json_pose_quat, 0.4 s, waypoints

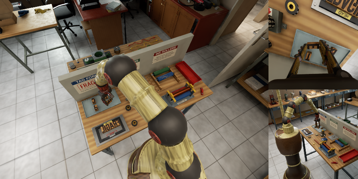R 532 363 82, -1 0 -100, -71 71 0, 49. Base. Camera 48 191 1000, 53 -5 -85, -9 -100 0
{"arm": {"position": [0.532, 0.363, 0.082], "rotation": [0.002, 0.383, -0.924, -0.002], "gripper": 0.049}, "base": [0.000, 0.000, 0.000]}

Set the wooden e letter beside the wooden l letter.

{"arm": {"position": [0.415, 0.404, 0.082], "rotation": [0.004, 0.622, -0.783, -0.001], "gripper": 0.043}}
